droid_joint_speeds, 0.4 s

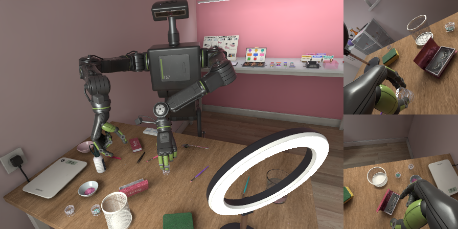R joints 101 29 -102 65 93 -76 102, 632 -173 211, -4 56 -83, 45 -73 -51, 32, tips 15 14 125, 15 79 125, 6 44 74, -10 40 66, -22 39 59. L joints 92 4 -115 81 -125 68 -79, 556 -26 68, 1 1 -100, -99 -16 -1, 21, tips 16 -28 124, 24 -62 125, 6 -66 125, -10 -43 55, -22 -42 50. Torso joints 373. Base. Camera 1202 111 621, -89 -12 -45, -10 99 -8

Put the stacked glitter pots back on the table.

[0.00, 0.00, 0.00, 0.00, 0.00, 0.00, 0.00, 0.66, 0.000, 0.000, 0.000, 0.000, 0.000, 0.000, 0.000, 0.000, 0.000, 0.000, 0.000, 0.000, 0.000, 0.000, 0.000, -0.05, 0.00, -0.02, -0.02, -0.05, -0.04, 0.04, 0.93, 0.000, 0.000, 0.000, 0.000, 0.000, 0.000, 0.000, 0.000, 0.000, 0.000, 0.000, 0.000, 0.000, 0.000, 0.000, 0.000, 0.000, 0.000, 0.000]
